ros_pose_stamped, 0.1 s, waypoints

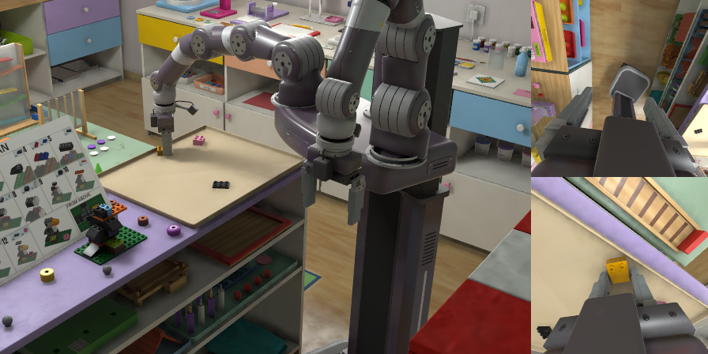R 189 -704 784, 0 1 -100, -42 -91 -1, 40. L 301 280 1075, 0 0 -100, 30 -95 0, 94. Base. Camera 1082 1265 1777, -48 -75 -45, -85 53 1
right_pose: {position: {x: 0.1890, y: -0.7041, z: 0.7836}, orientation: {x: -0.976, y: 0.216, z: 0.002, w: 0.005}}
right_gripper: {position: 0.0403}
left_pose: {position: {x: 0.3011, y: 0.2800, z: 1.0753}, orientation: {x: -0.988, y: -0.152, z: 0.001, w: 0.001}}
left_gripper: {position: 0.0940}
base: {forward: 0.0000, left: 0.0000, turn_left: 0.000}

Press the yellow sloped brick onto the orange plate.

right_pose: {position: {x: 0.1885, y: -0.7048, z: 0.7833}, orientation: {x: -0.976, y: 0.216, z: 0.002, w: 0.004}}
right_gripper: {position: 0.0193}
left_pose: {position: {x: 0.3017, y: 0.2798, z: 1.0752}, orientation: {x: -0.989, y: -0.145, z: 0.001, w: 0.001}}
base: {forward: -0.0003, left: 0.0003, turn_left: 0.000}
